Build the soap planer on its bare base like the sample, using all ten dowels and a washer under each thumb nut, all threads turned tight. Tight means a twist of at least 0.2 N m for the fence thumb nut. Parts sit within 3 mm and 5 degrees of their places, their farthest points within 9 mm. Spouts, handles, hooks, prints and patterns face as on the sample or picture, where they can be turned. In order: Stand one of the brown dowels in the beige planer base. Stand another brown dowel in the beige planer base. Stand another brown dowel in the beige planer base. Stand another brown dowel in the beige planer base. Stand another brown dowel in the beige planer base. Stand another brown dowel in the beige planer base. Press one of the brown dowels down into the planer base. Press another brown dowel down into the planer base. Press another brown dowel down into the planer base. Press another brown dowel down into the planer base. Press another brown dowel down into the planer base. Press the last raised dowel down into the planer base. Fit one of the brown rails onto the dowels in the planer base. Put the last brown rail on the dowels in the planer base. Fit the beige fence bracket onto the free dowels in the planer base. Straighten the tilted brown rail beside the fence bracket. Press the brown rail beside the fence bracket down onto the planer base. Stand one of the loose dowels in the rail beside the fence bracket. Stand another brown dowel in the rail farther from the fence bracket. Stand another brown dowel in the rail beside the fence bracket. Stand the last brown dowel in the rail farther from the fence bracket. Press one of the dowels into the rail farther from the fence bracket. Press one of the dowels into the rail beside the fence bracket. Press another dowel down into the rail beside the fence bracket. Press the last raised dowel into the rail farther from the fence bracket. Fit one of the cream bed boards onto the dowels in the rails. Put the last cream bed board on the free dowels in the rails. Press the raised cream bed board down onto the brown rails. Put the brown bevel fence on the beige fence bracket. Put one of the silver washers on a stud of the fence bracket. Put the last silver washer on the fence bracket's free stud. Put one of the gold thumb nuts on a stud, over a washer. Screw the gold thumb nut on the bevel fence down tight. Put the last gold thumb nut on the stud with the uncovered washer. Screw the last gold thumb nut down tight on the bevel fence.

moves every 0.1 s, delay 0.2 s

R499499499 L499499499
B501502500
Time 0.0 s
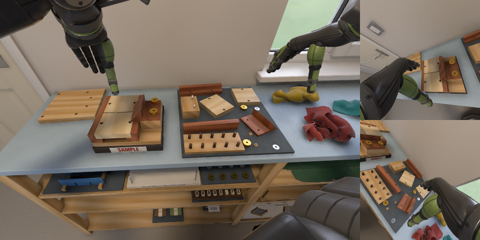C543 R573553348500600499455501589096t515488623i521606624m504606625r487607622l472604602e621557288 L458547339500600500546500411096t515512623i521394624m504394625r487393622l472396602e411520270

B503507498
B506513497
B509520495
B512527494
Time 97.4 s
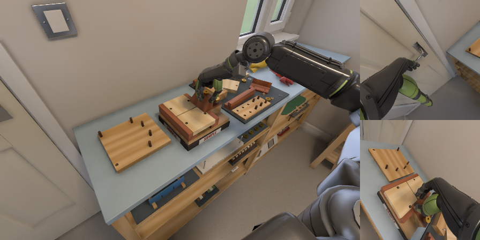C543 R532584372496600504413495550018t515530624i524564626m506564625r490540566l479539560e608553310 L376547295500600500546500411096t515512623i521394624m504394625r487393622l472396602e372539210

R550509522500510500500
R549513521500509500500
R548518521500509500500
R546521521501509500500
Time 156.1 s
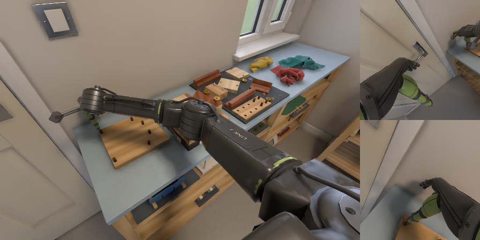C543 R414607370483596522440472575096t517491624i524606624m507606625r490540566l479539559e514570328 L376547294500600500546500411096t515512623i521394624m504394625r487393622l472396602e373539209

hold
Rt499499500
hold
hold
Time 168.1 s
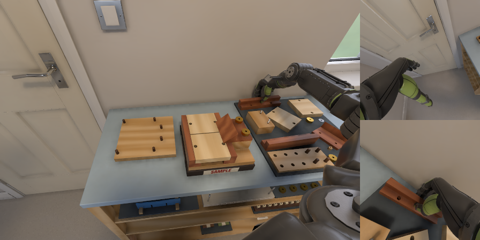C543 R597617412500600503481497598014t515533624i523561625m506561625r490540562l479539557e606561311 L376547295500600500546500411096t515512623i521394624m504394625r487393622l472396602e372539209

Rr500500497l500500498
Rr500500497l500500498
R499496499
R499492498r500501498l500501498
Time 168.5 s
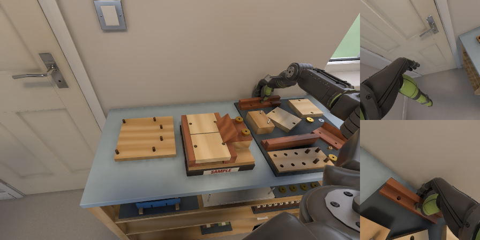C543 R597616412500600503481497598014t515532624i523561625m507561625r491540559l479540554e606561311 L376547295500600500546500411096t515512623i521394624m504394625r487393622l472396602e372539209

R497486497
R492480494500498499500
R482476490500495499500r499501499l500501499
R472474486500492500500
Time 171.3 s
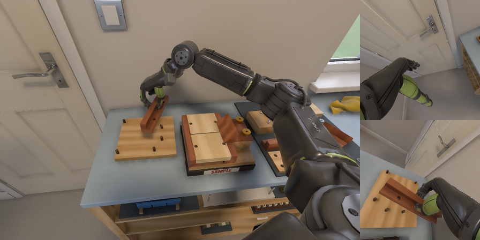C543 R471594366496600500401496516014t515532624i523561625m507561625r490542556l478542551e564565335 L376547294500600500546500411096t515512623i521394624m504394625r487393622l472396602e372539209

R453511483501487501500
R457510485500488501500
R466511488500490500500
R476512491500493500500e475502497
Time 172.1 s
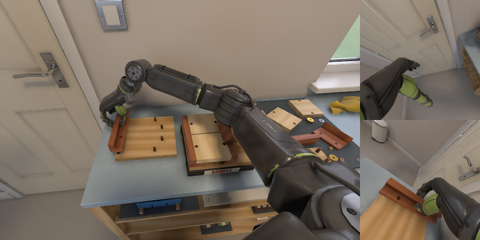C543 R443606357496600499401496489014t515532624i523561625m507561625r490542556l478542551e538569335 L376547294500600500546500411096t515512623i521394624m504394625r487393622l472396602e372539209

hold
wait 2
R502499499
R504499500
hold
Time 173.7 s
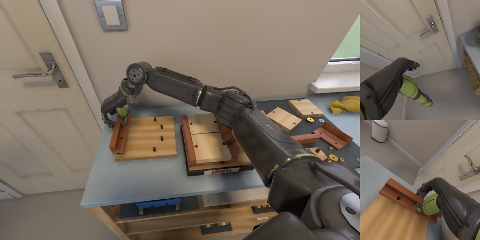C543 R443606357496600499401496489014t515532624i524561625m506561625r490543556l478542551e538570335 L376547294500600500546500411096t515512623i521394624m504394625r487393622l472396602e372539209

R501504499
R502504499
R502502500
hold
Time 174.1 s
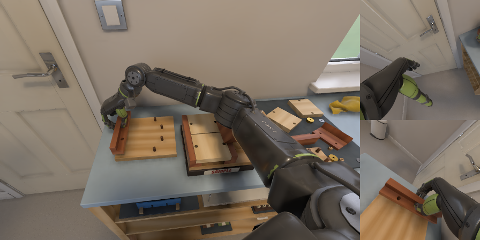C543 R443608357498600502401498490014t515532624i524561625m506561625r490543556l478542551e538570335 L376547294500600500546500411096t515512623i521394624m504394625r487393622l472396602e372539209

hold
hold
R500499499t503531486i497485495m499484492
R500500499t504536482i497483493m499482490
R501502499t504537482i497481493m499481490
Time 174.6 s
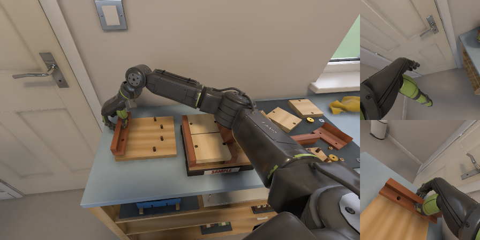C543 R443609357498600502401498490013t515533624i524561625m506561625r490543556l478542551e538570335 L376547294500600500546500411096t515512623i521394624m504394625r487393622l472396602e372539209

R501503499
R501504499t504537482m496480490
R502505499
R502507499
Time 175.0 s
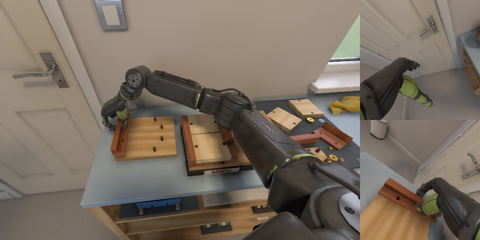C543 R443610357498600502400498490013t516532624i525560625m511560625r490543556l478542551e538571335 L376547294500600500546500411096t515512623i521394624m504394625r487393622l472396602e372539209

R502509500
R502511501t506538481i496483493m501482491
R502513501
R502514500
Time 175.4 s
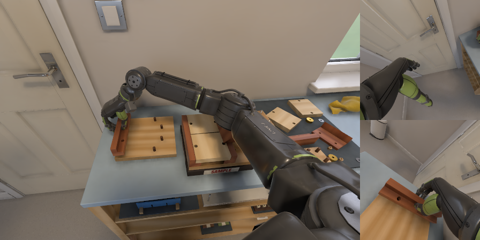C543 R443610357497600502401497490012t514532624i525560625m504560625r490543556l478542551e538572335 L376547295500600501546501411096t515512623i521394624m504394625r487393622l472396602e372539210

R502514500i496481492
R502506500
R502506499
R502508499
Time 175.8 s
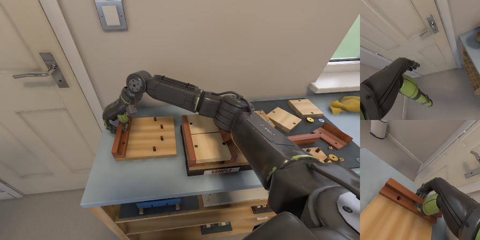C543 R443614357497600502401498490013t515532624i525560625m505560625r490543556l478542551e538573334 L376548295500600500546500411096t515512623i521394624m504394625r487393622l472396602e372539209

R502510499
R502512499
R502514499
hold
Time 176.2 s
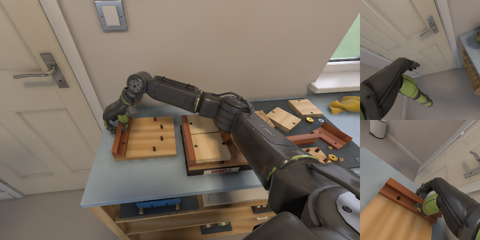C543 R442614357497600502401497490012t515532624i526560625m505560625r490543556l478542551e537574335 L376547295500600501546501411096t515512623i521394624m504394625r487393622l472396602e372539210

hold
R502511499
R502507499
R502504499
R502501499
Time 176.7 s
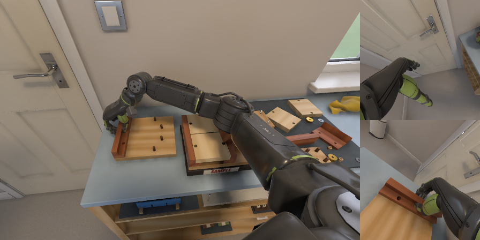C543 R442614357497600502400497490012t515532624i526560625m505560625r490543556l478542551e537574335 L376547295500600501546500411096t515512623i521394624m504394625r487393622l472396602e372539210

hold
hold
hold
Rt502521493i497491497m501491496
Rt501500500i500499500m500499500
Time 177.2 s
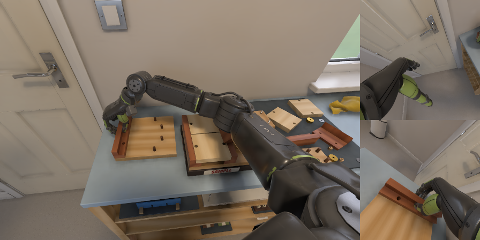C543 R443614357497600502400498490013t515532624i526560625m505560625r490543556l478542551e538573335 L376547295500600500546500411096t515512623i521394624m504394625r487393622l472396602e372539210

Rt500498500i500502500m499502500
Rt500496500i501504500m499504500
Rt500493500i500508500m500508500r500499502l500499501
Ri499507500m501508500r500500504l501498505
Rt500494500i498504500m501504500r500499504l500499504
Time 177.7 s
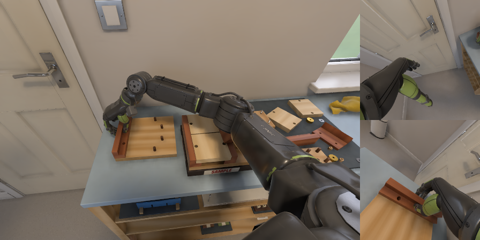C543 R443614357498600502401498490021t515528624i526565626m504565625r490543556l478541551e538573334 L376547294500600500546500411096t515512623i521394624m504394625r487393622l472396602e372539209

Rm501500500l501498504
Rt500497500r500497504l501499504
Rr500498504l501499504
Rr500499505
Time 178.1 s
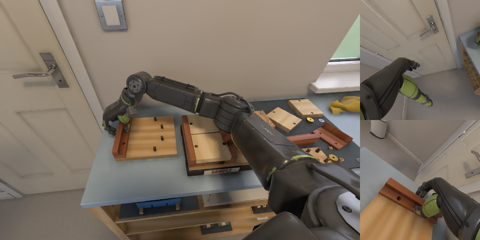C543 R443615357498600502401498490029t515525624i524569626m506569625r490542561l478539556e538573334 L376547294500600500546500411096t515512623i521394624m504394625r487393622l472396602e372539209

Rr500500502
Rr500500502
R502495499t500499501l500500501
R502487499
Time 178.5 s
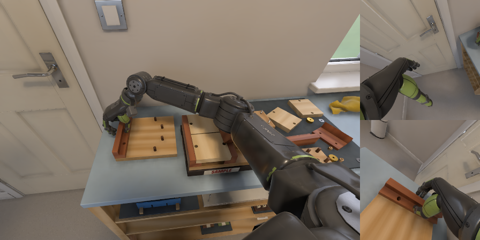C543 R443615357498600502401498490029t515524624i524569626m506568625r490540565l479539559e538573334 L376547294500600500546500411096t515512623i521394624m504394625r487393622l472396602e372539209

R501476500t500501500
R501468500t500502500e498482504
R501470499
R502479499
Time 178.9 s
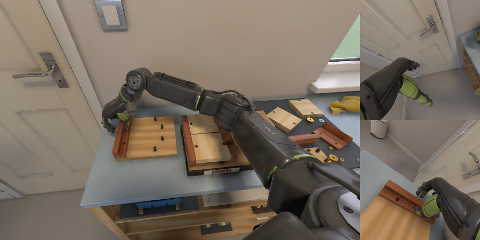C543 R443606357498600502401498490030t515524625i524569626m506568625r490540566l479539560e538569335 L376547294500600500546500411096t515512623i521394624m504394625r487393622l472396602e372539209

R502490499t500501500
R502499500
R501503500
hold
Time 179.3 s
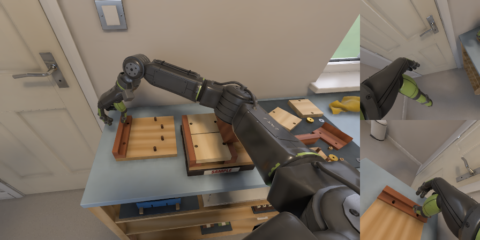C543 R443601356498600502401498490028t515525625i524569626m506568625r490540566l479539560e538566336 L376547294500600500546500411096t515512623i521394624m504394625r487393622l472396602e372539209

hold
hold
B500503497
B502512488
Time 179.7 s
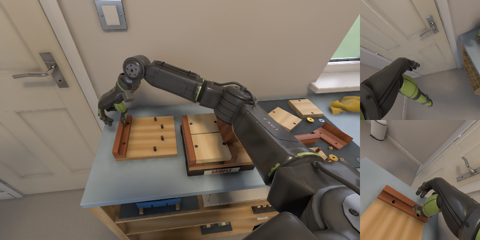C543 R443602357498600502401498490028t515525625i524569626m506568625r490540566l479539560e538567336 L376547294500600500546500411096t515512623i521394624m504394625r487393622l472396602e372539209

B505524476
B507536463
B509545454
B511551447
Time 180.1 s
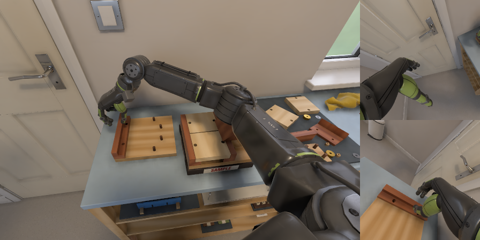C543 R442602356497600502401497490028t515525625i524569626m506568625r490540566l479539560e536567335 L376547294500600500546501411096t515512623i521394624m504394625r487393622l472396602e371539209

B512554444
B512554444
B511551447
B509545453
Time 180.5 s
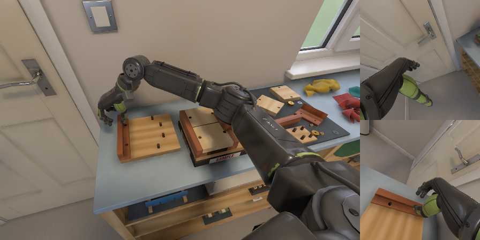C543 R443602357498600502401498490028t515525625i524569626m506568625r490540566l479539560e537567335 L376547295500600501546500411096t515512623i521394624m504394625r487393622l472396602e369539212

B507536463
B505525474
B503513486
hold
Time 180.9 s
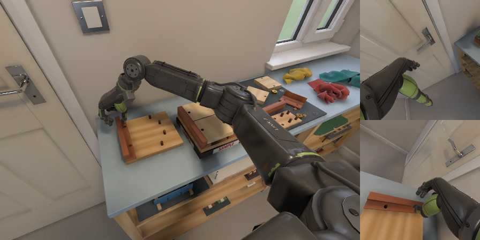C543 R444602357498600502401498490028t515525625i524569626m506568625r490540566l479539560e540567336 L377548295500600500546500411096t515512623i521394624m504394625r487393622l472396602e373539211

hold
hold
hold
hold
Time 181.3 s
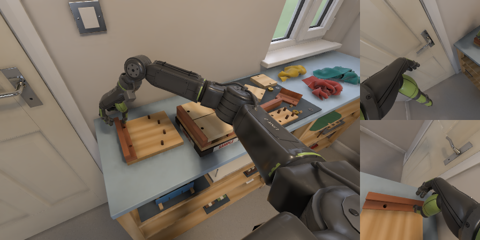C543 R444602357497600502401498490028t515525625i524569626m506568625r490540566l479539560e538567336 L377547295500600500546500411096t515512623i521394624m504394625r487393622l472396602e372539209

hold
hold
hold
R505491500t500499500i500501500m501501500
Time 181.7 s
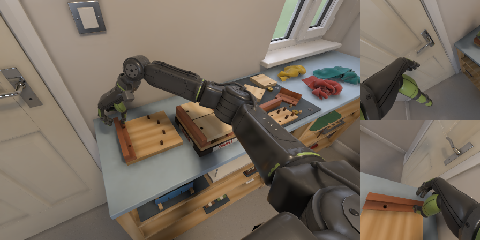C543 R443602357498600502401498490028t515525625i524569626m506568625r490540566l479539560e538567336 L376547294500600501546500411096t515512623i521394624m504394625r487393622l472396602e373539209

R510484501500502500500
R522484505500505500500 L501499499
R535489509500507500500
R546490512500509500500
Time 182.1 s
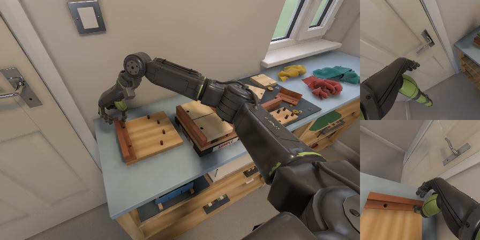C543 R446598357498600502400498492030t515525625i524569626m507569625r490540566l479539560e542565337 L376547294500600500546500411096t515512623i521394624m504394625r487393622l472396602e372539209

R552490513499510501500
R554490513499511501500e546495496
R554490513500511500500
R553489513500511500500
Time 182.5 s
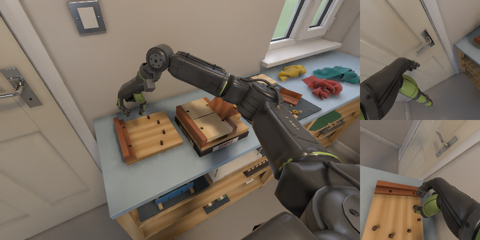C543 R465594363497600502400497506030t515524625i524570626m507569625r490540566l479539560e562564336 L376547294500600500546500411096t515512623i521394624m504394625r487393622l472396602e372539209

R554490514499511500500
R554490514499510500500
R554490514500510500500
R553490513500511500500
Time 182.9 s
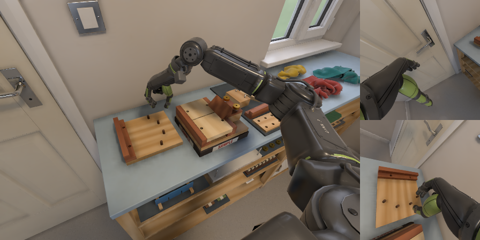C543 R491589370497600502403497524030t515524625i524570626m507569625r490540566l479539560e580562330 L376547294500600500546500411096t515512623i521394624m504394625r487393622l472396602e372539209

R553490513500511499500e532491482
R554491513500511499500e530491481
R554491514500511500500e528493480 L500499499
R554495514499511500500e525494480
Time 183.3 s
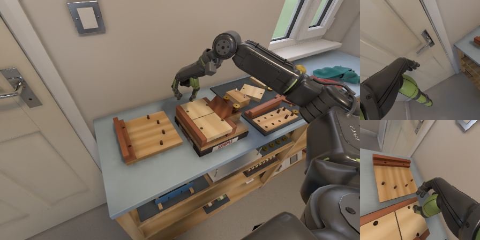C543 R511586375498600503408497538030t515524625i524570626m507569625r490540566l479539560e595559322 L376547294500600500546500411096t515512623i521394624m504394625r487393622l472396602e372539209

R553496513499511500500
R553499513500511500500
R554501514500511500500
R554504514500511500500
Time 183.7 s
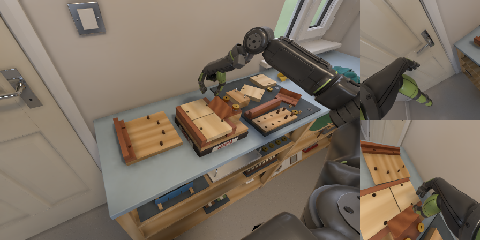C543 R534585381498600502415497553030t515524625i524570626m507569625r490540566l479539560e605557313 L376548295500600500546500411096t515512623i521394624m504394625r487393622l472396602e372539209

R553508513500511500500
R551512513501510500500
R550516512501510500500
R550519512500510500500
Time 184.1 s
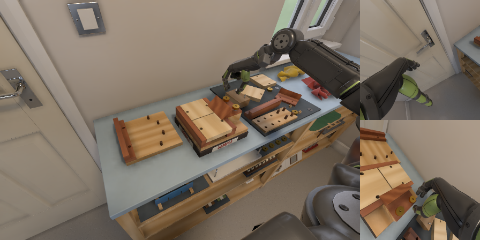C543 R560588389498600503426497567030t515524625i524570626m507569625r490540566l479539560e611555306 L376548295500600500546500411096t515512623i521394624m504394625r487393622l472396602e372539209

R549520512500510500500
R549521512500510500500
R548521512500510499500
R544520511501509499500
